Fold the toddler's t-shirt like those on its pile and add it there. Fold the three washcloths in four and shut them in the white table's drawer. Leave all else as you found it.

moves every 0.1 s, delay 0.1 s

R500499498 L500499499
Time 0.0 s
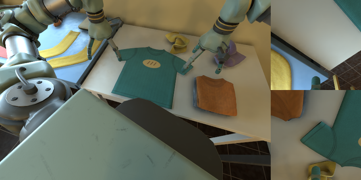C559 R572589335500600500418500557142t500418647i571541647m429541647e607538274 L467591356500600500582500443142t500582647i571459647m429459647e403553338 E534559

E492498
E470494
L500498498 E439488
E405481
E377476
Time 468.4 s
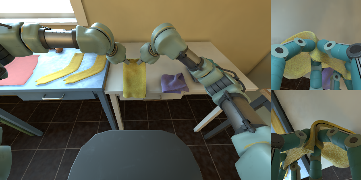C548 R510584380476573564517568429007t500487645i509505644m491505644e581575321 L484584380523573564517432571005t500511644i509495644m491495644e405533317 E500549

R500513523e490519497 L500513523504500500500
R500513522504500500500 L500513523
R500512522 L499512522503500500500
R500511521504500501500 L499511521503500500500
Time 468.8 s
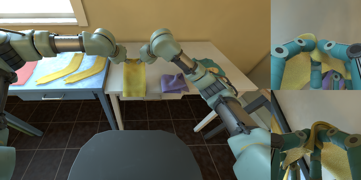C548 R510589388476571567518571432007t500487645i509505643m491505644e578581320 L484589388523571567517429569005t500511644i508495644m491496644e407538319 E500549

R501509519 L500509518504500500500
R501508514503500500500m512494493 L500508514
R500505510 L500505510
Rt500510495
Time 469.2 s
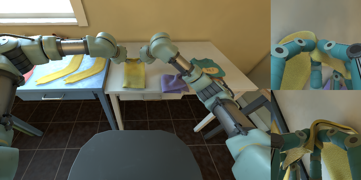C549 R513592395475568569518573434007t500487645i509505643m491505644e580584319 L488592394523568569517427566005t500511644i508495644m491496644e413542320 E500549

L500500501501500500500
hold
hold
hold
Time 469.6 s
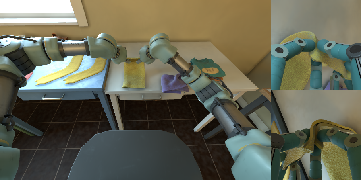C549 R513593396475568569518573434007t500487645i509505643m491505644e580584319 L488593395523568570517427566005t500511644i508495644m491496644e413543320 E500549

R501501498501501500500 L500501498501500500500
R501503496 L500503497
R500508494502500500500 L500507495502500500500
R500510493503500501500 L500511493503500500500
R500514491504500501500 L500514490504500500500
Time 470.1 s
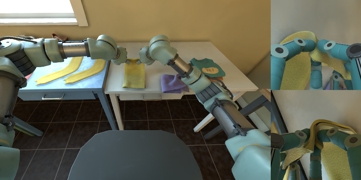C549 R513594395476567570518574435007t500487645i509505643m491505644e580585319 L488594395523567571517426565005t500511644i508495644m491496644e413544320 E500549

R501515490505500500500 L500516489504500500500
R501515488504500500500 L501515488504500500500
R501513487504500500500 L501514487504500500500
R500511484504500500500 L501511484504500500500
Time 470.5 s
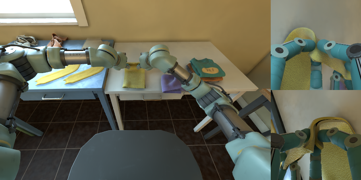C548 R510600392475564573517577439007t500487645i509505643m491505644e578592315 L484600392524564573517423562005t500511644i508495644m491496644e407550320 E500549

R500509482504500500500 L500509482504500500500
R500508481503500500500 L500507481503500500500
R501507480503500500500e504515489 L500507480503500500500
R500507481503500500500 L500506481503500500500
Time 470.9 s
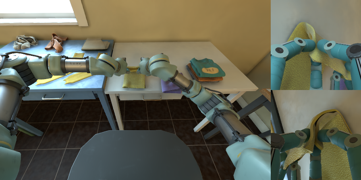C548 R510604387476560576517580442007t500487645i509505643m491505644e581597312 L484604387524560576517420558005t500511644i508496644m491496644e405555319 E500549

R501506483503500500500 L500506483503500500500
R500504487 L500504486
R500503490 L500503490
R500501494501500500500 L500501494501500500500
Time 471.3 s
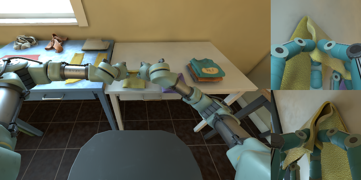C548 R510607381475558578517582445007t500487645i509505643m491504644e582601308 L484606381524558578517418555005t500511644i508496644m491496644e404558318 E500549

hold
hold
hold
R501499497 L501500497
R501500494 L501501495
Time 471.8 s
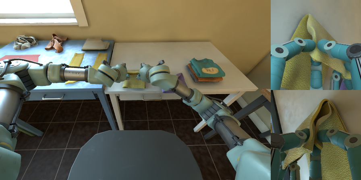C548 R510607380475557578517582445007t500487645i509505643m491504644e582602308 L484607380524557579517418555005t500511644i508496644m491496644e403559318 E500549

R501502491 L501502492
R501503488 L501503489
R501504486 L501504487
R502505484 L501505485
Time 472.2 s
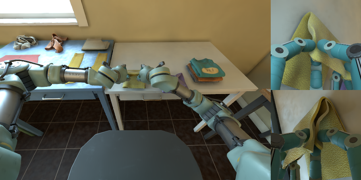C548 R510608378475557578517582445007t500487645i509505643m491504644e583603307 L484608378524557578517418555005t500511644i508496644m491496644e403560318 E500549

R502506483 L501506485
R502507484 L501507485
R501506485 L501507487
R501507487 L501507488
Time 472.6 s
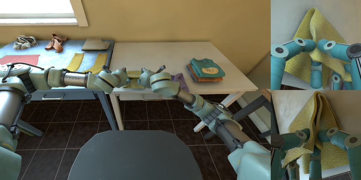C548 R511611373475557578517582445007t500487645i509505643m491504644e585606304 L485610374524557579517418555005t500511644i508496644m491496644e403563318 E500549

R501507489 L501507489
R501507490 L501507490
R501507491 L501507491
R501506492 L501506493
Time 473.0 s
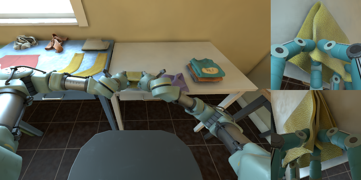C548 R511613369475557578517582445007t500487645i509505643m491504644e586608302 L485613370524557578517418555005t500511644i508496644m491496644e403565317 E500549

R501504494 L501505494
R500502495 L501503495
R500501497
hold
